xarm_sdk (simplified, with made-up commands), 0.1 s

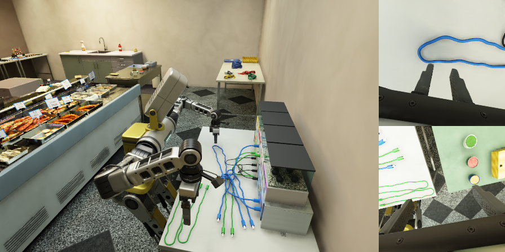R 350 -460 362, 0 0 -100, 0 -100 0, 110. L 316 435 88, 3 0 -100, 19 -98 0, 32. Base. Camera 475 -956 911, -22 87 -45, 97 24 -2
right.set_servo_cartesian([350.2, -459.9, 362.1, -180.0, 0.0, 0.0])
right.set_gripper_position(850)
left.set_servo_cartesian([316.0, 435.1, 87.7, 180.0, -1.5, 10.7])
left.set_gripper_position(247)
base.move(0.0, 0.0, 0.0)

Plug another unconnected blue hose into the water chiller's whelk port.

right.set_servo_cartesian([350.6, -459.6, 362.1, -180.0, 0.0, 0.0])
left.set_servo_cartesian([309.7, 478.5, 73.7, 180.2, 0.1, 11.2])
base.move(-0.1, 0.0, 0.0)
